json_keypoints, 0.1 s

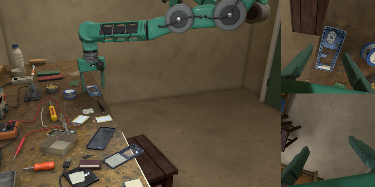R 444 -438 1006, 0 0 -100, 0 -100 0, 104. L 610 305 774, -1 0 -100, 73 69 0, 75. Base. Camera 32 1178 1160, 35 -86 -37, -93 -37 0
{"right": {"points": [444.2, -438.4, 1125.8, 444.3, -376.4, 1005.8, 444.3, -500.4, 1005.8]}, "left": {"points": [611.2, 305.1, 894.3, 644.6, 338.1, 774.1, 575.5, 272.9, 774.6]}, "base": [0.0, 0.0, 0.000]}

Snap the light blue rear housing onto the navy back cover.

{"right": {"points": [444.2, -438.4, 1125.9, 444.3, -376.4, 1005.9, 444.2, -500.4, 1005.9]}, "left": {"points": [611.0, 305.1, 889.3, 644.6, 338.1, 769.2, 575.5, 272.9, 769.5]}, "base": [-0.1, 0.1, 0.000]}
